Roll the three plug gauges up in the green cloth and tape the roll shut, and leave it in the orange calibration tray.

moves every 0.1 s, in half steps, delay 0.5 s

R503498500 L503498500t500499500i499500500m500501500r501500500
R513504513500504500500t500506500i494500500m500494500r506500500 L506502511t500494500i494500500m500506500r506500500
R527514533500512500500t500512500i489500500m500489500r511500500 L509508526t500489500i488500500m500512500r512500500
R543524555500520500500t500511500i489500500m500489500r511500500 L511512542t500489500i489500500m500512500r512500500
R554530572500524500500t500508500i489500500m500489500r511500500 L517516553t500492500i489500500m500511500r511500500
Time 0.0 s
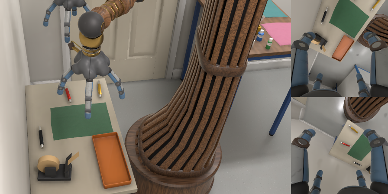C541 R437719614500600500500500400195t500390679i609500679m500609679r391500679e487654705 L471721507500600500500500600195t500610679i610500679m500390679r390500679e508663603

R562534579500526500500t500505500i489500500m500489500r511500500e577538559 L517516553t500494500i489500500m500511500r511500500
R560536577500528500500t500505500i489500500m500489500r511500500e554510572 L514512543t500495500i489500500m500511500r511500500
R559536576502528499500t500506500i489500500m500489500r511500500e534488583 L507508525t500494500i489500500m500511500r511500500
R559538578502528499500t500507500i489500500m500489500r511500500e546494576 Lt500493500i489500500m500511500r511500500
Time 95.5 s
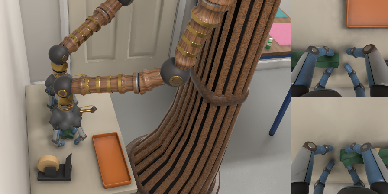C541 R431797567500600500451500413060t500458677i538500676m500538676r462500676e493691644 L445797519500600500587500451060t500543676i537500676m500463675r462500675e546699518

R503498495i492500498m500492498r508500498 L501498504t500497499i496499499m500504499r504500499
Rt500502500i497500500m500497500r502500500 L501498504t500498500i498499500m500502500r502500500
R503498497t500498503i504500504m500504504r496500504 Lt500497500i496499499m500504499r503500499
R503498497t500503503i503500504m500503504r497500504 L501500504i499500500m500502500r501500500
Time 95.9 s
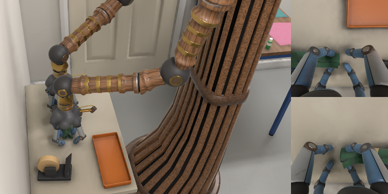C541 R431797567500600500451500413060t500458678i539500677m500538678r461500678e493691643 L444797519500600500587500451053t500539677i533500676m500466676r466500676e545699518

R503498495t500501501i500500502m501500502r500500502 Lt500502503i504500504m500496504r496500504
Rt500505500i496500500m501496500r504500500 L500498503t500498503i503500504m500497504r501500504
R503502495t500505500i495500500m501496500r505500500 L501500504t500493502i501499503m501499503r499500503
Rt500510500m500496500r505500500 L501502504t500490501i497499501m501503501r503500501
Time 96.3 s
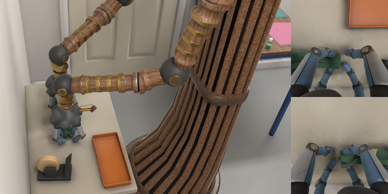C541 R432797566500600500451500413046t500464677i530500676m500530676r469500676e493691643 L444797520500600500587500451046t500535676i530500675m500470675r470500675e545699518

R503500495t500505500i496501500m500496500r505500500 L501504504t500495500i496499500m501504500r505500500
Rt500505500i496501500m500496500r505500500 L501504504t500495500i496499500m501505500
R503502497t500505500i496501500m500496500r505500500 L502504506t500495500i496499500m501505500r505500500
R503500497i496501500m501496500r505500500 L502504506t500495500i496499500m501508500r505500500
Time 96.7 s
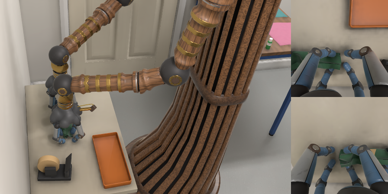C541 R432797565500600500451500413043t500467679i531499678m500530678r469500679e493691642 L444797521500600500587500451045t500534679i531501678m499468678r469500679e545699519

R503500495t500505500i496501500m501496500r505500500 L502504506t500495500i496499500m501505500r505500500
R503502495t500505500i496501500m501496500r505500500 L501504504t500495500i492499500m501505500r505500500
R505502496t500504500i496501500m501496500r505500500 L501504504t500495500i496498500m501505500r505500500
R505500496t500504500i496501500m501496500r505500500 L502504506t500495500i496498500r505500500
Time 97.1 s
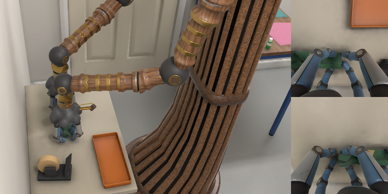C541 R432797564500600500451500413030t500475679i525499678m499525678r475500679e492690642 L444797522500600500587500451031t500524679i526501678m499473679r474500679e545699519

R505502496t500505500i496501500m501496500r505500500 L502504506t500495500i496498500m502505500r505500500
R505502496i495502500m502495500r505500500 Lm502505500r505500500
Rt500503500i495503500m503495500r504500500 L503504503i496497500m503505500r505500500
Ri494503500m503494500 Li495497500
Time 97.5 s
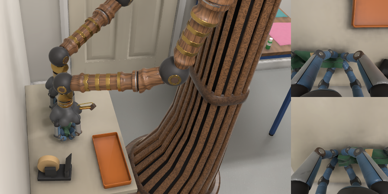C541 R432797564500600500451500413019t500482679i521499679m499521678r481500679e492690641 L443797523500600500587500451018t500517679i520502679m498480679r480500679e544698519

Rt500502499i496503498m503496498r503500498 Lt500496498i495497497m503505497r505500497
R503504500t500505497i491504495m504491495r508500495 Lt500492496i491497495m503509495r509500495
Rt500509495i487504492m504487492r513500493 Lt500490495i488498493m503512493r512500493
Ri486504493m504486493r514500493 Lm502511494
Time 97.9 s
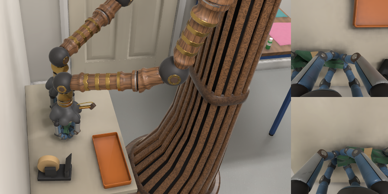C541 R433797563500600500451500413011t500487679i517497679m497518679r486500679e492690641 L443797523500600500587500451008t500512679i517503679m497485679r486500679e544698519

Rt500508496
hold
hold
hold
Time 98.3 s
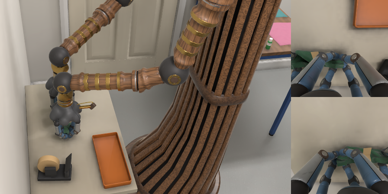C541 R433797563500600499451500413008t500488678i516496679m496516679r487500679e492690641 L443797524500600500587500451004t500511678i515501678m498487678r488500678e544698519

R503490500 L501492502
R503478500 L501478502
R503464500i488503493 L501462502
R503454500e495496512 L503454500
R503452500e492494512 L503454500
R501458502e494494508 L502458499
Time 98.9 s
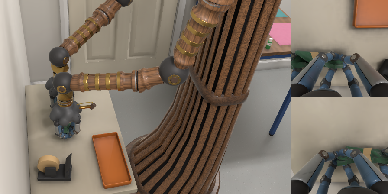C541 R433796563500600500451500413007t500489678i514497679m497516679r488500679e492691641 L443796524500600500587500451003t500510678i515501678m499488678r488500678e544699519

R503474500e494496502 L500474500
hold
hold
L502498499
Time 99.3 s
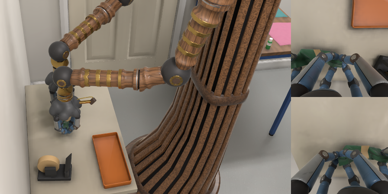C541 R433787563500600499451499413004t500490678i513498678m500514679r488501679e493691644 L443787524500600500587500451003t500510678i515500678m499488678r488499678e547699519

hold
hold
hold
hold
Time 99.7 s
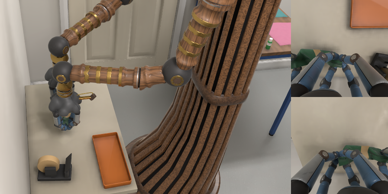C541 R433784563500600500451500413004t500490678i513498678m500514679r488501679e493690645 L443784524500600500587500451003t500510678i515500678m499488678r488499678e547699519

hold
R513476503 L511476504
R527454504 L525454505
R547454503 L547454503
R567466500e541516513 L567466500
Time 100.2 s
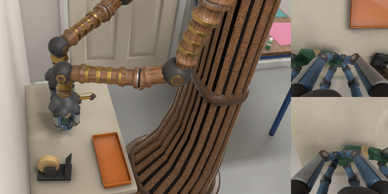C541 R433784563500600500451500413004t500490678i513498678m500514679r488501679e493690645 L443784524500600500587500451003t500510678i515500678m499488678r488499678e547699519

R580480497e546516512 L581480495
R586490494e546514512 L586492494
R587496493e537508514 L587498493502498499500
R586498492502498499500 L586498492e576498476
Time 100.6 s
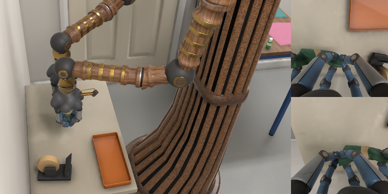C541 R438777563500600499451499413004t500490678i513498678m500514679r488501679e499692648 L448777524500600500587500451003t500510678i515500678m499488678r488499678e553700518

R583498481 L584498480
R580498465 L580498468
R568498444 L567498446
R553500429 L553500429
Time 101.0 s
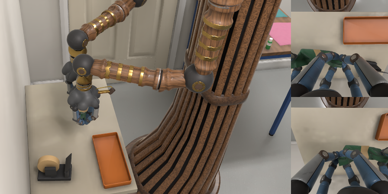C541 R456774562499600499451499413004t500490678i513498678m500514679r488501679e509695652 L466774523499600500587501451003t500510678i515500678m499488678r488499678e571701514

R539500424e550520415 L537502426
R526500427 L527502429
R519500438 L519500438
R516500456 L515500455
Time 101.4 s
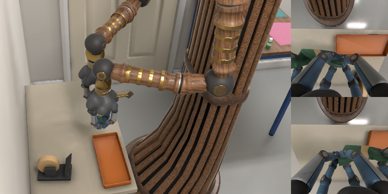C541 R472774555499600499451499413004t500490678i513498678m500514679r488501679e513697651 L483774516499600500587500452003t500510678i515500678m499488678r488499678e588700509

R513500469e589502422 L512498470
R510500474e589496419 L510498474
R507498471e565492428 L510498471497498500500
R506498469 L510500471
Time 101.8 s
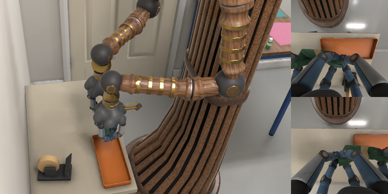C541 R478774540501600500452500413004t500490678i513498678m500514679r488501679e522700636 L489775502500600501587500451003t500510678i515500678m499488678r488499678e593698508

R510500458 L513500459
R519500435 L519500435
R523498424 L525500426
R520498432 L522500435
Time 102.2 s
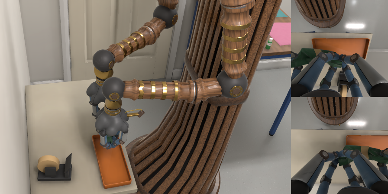C541 R481775532501600500452500413004t500490678i513498678m500514679r488501679e543700615 L492775493500600500588500452003t500510678i515500678m499488678r488499678e595698508

R511498457 L514500460
L506498485
L500496500498500501500
hold
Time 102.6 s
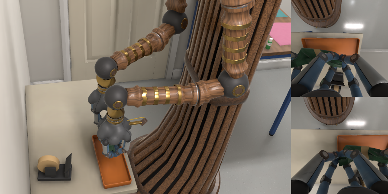C541 R484775521501600500452500412004t500490678i513498678m500514679r488501679e550697603 L495775482500600500588499452003t500510678i515500678m499488678r488499678e595698508

R501498502
hold
Lt500493496
L503498503
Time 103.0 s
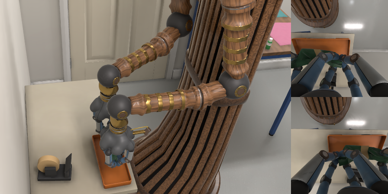C541 R486775513500600500452500413004t500490678i513498678m500514679r488501679e553693592 L497775474500600500588500452003t500510678i515500678m499488678r488499678e596698508

L501498504
Lr510501494
hold
hold
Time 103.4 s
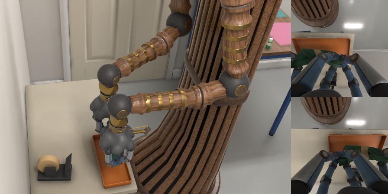C541 R486775513500600500452500413004t500490678i513498678m500514679r488501679e553693592 L497775474500600500588500452003t500510678i515500678m499488678r488499678e596698508

hold
hold
hold
hold
